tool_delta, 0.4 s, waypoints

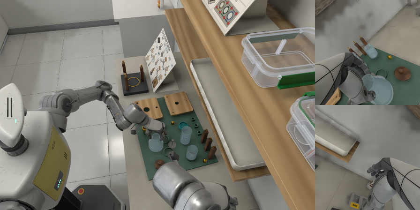R 146 671 172, 0 100 0, 100 0 1, 104, tips 9 -10 133, 25 112 135, 7 113 135, -11 113 131. L -5 1053 608, 0 100 0, -100 0 4, 41, tips 14 -22 134, 25 -79 135, 7 -80 135, -11 -46 60. Base. Camera 1200, 0 78 62, 100 0 0

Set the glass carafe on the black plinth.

R501499499 L355542433500500480485t501483496i499509498m499510497r500501501 B500500500
